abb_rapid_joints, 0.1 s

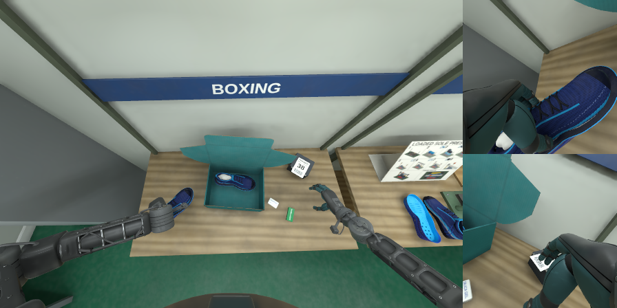R joints -51 66 -1 108 -59 -5 128, 334 -408 191, 19 22 -96, 98 6 21, 76, tips 15 1 124, 21 92 125, 4 92 125, -12 93 121. L joints 24 65 -79 129 15 -93 113, 269 305 213, -26 7 -96, -71 -69 14, 41, tips 16 -17 124, 21 -75 125, 4 -72 125, -13 -68 121. Torso joints 686. Base. Head 0 66. Camera 220 0 977, 41 0 -91, 0 -100 0
T_ROB_R: MoveAbsJ [-50.7,66.1,-0.8,107.8,-59.4,-5.4,128.4], vmax, fine, tool0;
T_ROB_R: g_MoveTo 76.2;
T_ROB_R: Set_thumb [14.8,1.3,124.2];
T_ROB_R: Set_index [21.0,92.5,125.2];
T_ROB_R: Set_middle [4.3,92.4,125.5];
T_ROB_R: Set_ring [-12.1,92.7,121.2];
T_ROB_L: MoveAbsJ [23.9,65.1,-79.3,128.5,14.6,-93.1,112.7], vmax, fine, tool0;
T_ROB_L: g_MoveTo 41.4;
T_ROB_L: Set_thumb [15.7,-16.8,124.3];
T_ROB_L: Set_index [20.9,-74.5,125.0];
T_ROB_L: Set_middle [3.9,-71.8,124.6];
T_ROB_L: Set_ring [-12.8,-68.1,121.0];
Set_torso [686.2];
Set_base [0.0,0.0,0.0];
Set_head [0.1,65.8];

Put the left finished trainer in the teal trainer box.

T_ROB_R: g_MoveTo 76.4;
T_ROB_R: Set_thumb [14.9,1.0,124.8];
T_ROB_R: Set_index [20.9,92.6,125.2];
T_ROB_R: Set_middle [4.4,92.6,125.5];
T_ROB_R: Set_ring [-12.1,92.8,121.2];
T_ROB_L: MoveAbsJ [26.4,59.6,-79.6,129.6,12.0,-95.5,106.3], vmax, fine, tool0;
T_ROB_L: g_MoveTo 26.6;
T_ROB_L: Set_thumb [18.3,-54.3,112.5];
T_ROB_L: Set_index [20.5,-52.5,119.1];
T_ROB_L: Set_middle [4.7,-62.5,121.4];
T_ROB_L: Set_ring [-11.8,-65.1,121.0];
